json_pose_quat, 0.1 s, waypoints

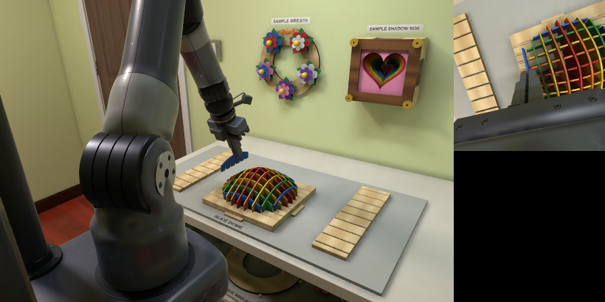R 527 177 138, 38 -1 -93, -2 -100 0, 2. Base. Camera -180 -404 518, 69 61 -38, 64 -76 -5
{"arm": {"position": [0.527, 0.177, 0.138], "rotation": [0.001, 0.981, -0.010, 0.192], "gripper": 0.002}, "base": [0.000, 0.000, 0.000]}

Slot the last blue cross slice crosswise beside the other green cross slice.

{"arm": {"position": [0.528, 0.181, 0.114], "rotation": [-0.005, 0.982, 0.001, 0.191], "gripper": 0.000}}
